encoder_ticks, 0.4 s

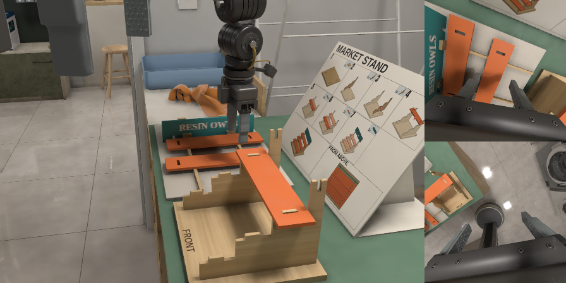R joints 135 28 -118 110 -72 35 168, 480 -219 420, 0 0 -100, 0 -100 0, 110. L joints 95 43 -125 93 -58 2 -14, 520 370 92, 0 0 -100, 44 -90 0, 64. Torso joints 850. Camera 593 -494 473, -14 90 -42, 99 15 0
3590,2363,701,3300,1231,2450,3959,110,3125,2533,623,3110,1391,2069,1888,64,850

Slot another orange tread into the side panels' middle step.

3591,2363,702,3300,1230,2452,3959,110,3092,2532,631,3087,1404,2058,1796,64,848
